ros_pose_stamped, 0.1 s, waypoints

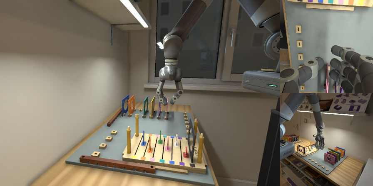R 477 -147 159, 1 -1 -100, 97 -24 1, 12, tips 0 -17 176, 30 18 178, 0 19 178, -30 18 178. Base. Camera 652 612 361, -3 -98 -21, -100 3 1
pose: {position: {x: 0.4775, y: -0.1469, z: 0.1595}, orientation: {x: 0.787, y: 0.617, z: 0.002, w: 0.007}}
gripper: {position: 0.0125}
thumb: {thumb_x: 0.0000, thumb_y: -0.0172, thumb_z: 0.1758}
index: {index_x: 0.0303, index_y: 0.0184, index_z: 0.1784}
middle: {middle_x: 0.0000, middle_y: 0.0185, middle_z: 0.1781}
ring: {ring_x: -0.0303, ring_y: 0.0184, ring_z: 0.1784}
base: {forward: 0.0000, left: 0.0000, turn_left: 0.000}

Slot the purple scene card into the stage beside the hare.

pose: {position: {x: 0.4861, y: -0.2230, z: 0.1595}, orientation: {x: 0.788, y: 0.615, z: 0.003, w: 0.030}}
gripper: {position: 0.0120}
thumb: {thumb_x: 0.0000, thumb_y: -0.0175, thumb_z: 0.1764}
index: {index_x: 0.0303, index_y: 0.0179, index_z: 0.1778}
middle: {middle_x: 0.0000, middle_y: 0.0187, middle_z: 0.1775}
ring: {ring_x: -0.0303, ring_y: 0.0178, ring_z: 0.1778}
base: {forward: 0.0007, left: 0.0000, turn_left: 0.000}
